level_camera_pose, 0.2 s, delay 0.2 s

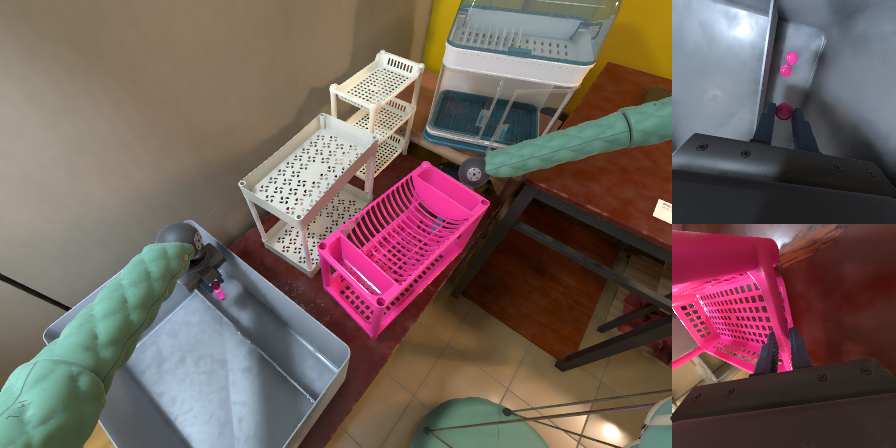R 301 843 574, -42 83 -38, 61 56 56, 16. L -350 760 349, 1 100 0, 62 0 78, 24. Base. Camera 904, -3 82 58, 100 3 0
R575711394458583462561556556016 L412690337501600500562500578024 B500500500

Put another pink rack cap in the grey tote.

R575711394458583462561556556000 L413713337500600500562500578000
